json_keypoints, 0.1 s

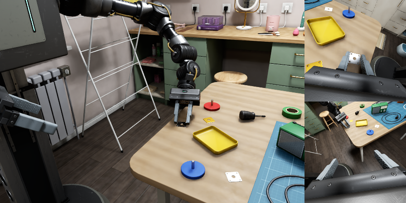R 434 -91 221, 18 74 -64, 98 -22 3, 110. L 487 357 15, 34 -73 -60, -91 -42 0, 33. Camera 903 -269 454, -60 68 -43, 77 64 -6
{"right": {"points": [412.2, -180.3, 298.5, 370.9, -76.8, 219.7, 497.7, -105.4, 223.0]}, "left": {"points": [446.4, 444.0, 86.7, 463.0, 345.5, 15.2, 510.8, 367.7, 15.2]}}

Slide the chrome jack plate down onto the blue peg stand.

{"right": {"points": [412.7, -180.1, 298.5, 371.3, -76.6, 219.7, 498.1, -105.1, 222.9]}, "left": {"points": [446.5, 443.9, 84.9, 477.6, 352.4, 13.1, 496.2, 361.0, 13.1]}}
